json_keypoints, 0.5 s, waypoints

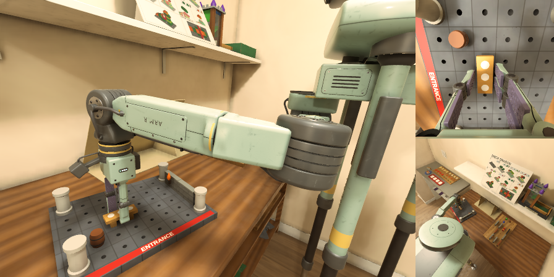R 597 394 50, 0 0 -100, 92 -39 0, 36. Base. Camera 254 662 355, 41 -87 -28, -90 -44 6
{"arm": {"points": [597.4, 393.4, 170.3, 571.7, 404.4, 50.4, 622.9, 382.8, 50.3]}, "base": [0.0, 0.0, 0.000]}

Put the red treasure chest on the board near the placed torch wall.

{"arm": {"points": [595.8, 334.2, 231.8, 572.7, 349.4, 111.8, 619.7, 319.7, 111.8]}, "base": [0.0, -0.2, 0.000]}
